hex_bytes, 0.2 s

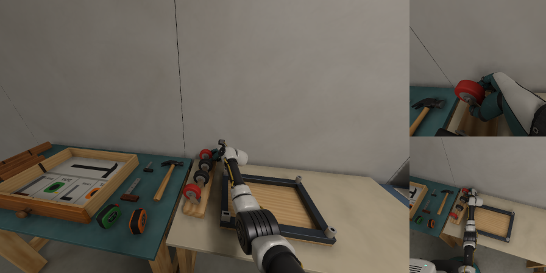R 26 499 660, -76 63 17, 21 0 98, 34, tips 15 24 125, 24 73 126, 6 73 126, -10 40 66, -22 39 59. Base. Camera 572, 1 47 88, 100 -1 0

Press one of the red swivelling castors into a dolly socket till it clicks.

88080479A800800800D348128C67C27EF78D7F28007967E18018057E180A80D7E9800800800
